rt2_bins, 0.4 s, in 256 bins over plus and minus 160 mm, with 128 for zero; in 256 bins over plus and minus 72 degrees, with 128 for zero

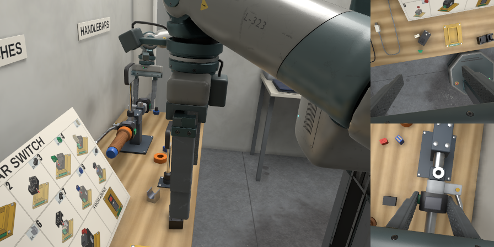R 669 -364 116, 0 25 -97, 100 1 0, 58. L 418 430 299, 0 0 -100, 0 -100 0, 128. Base. Camera 389 820 553, 8 -92 -39, -99 -11 6

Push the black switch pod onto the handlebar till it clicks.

0 128 118 128 128 128 128 159 128 129 128 128 128 128 0 128 128 128
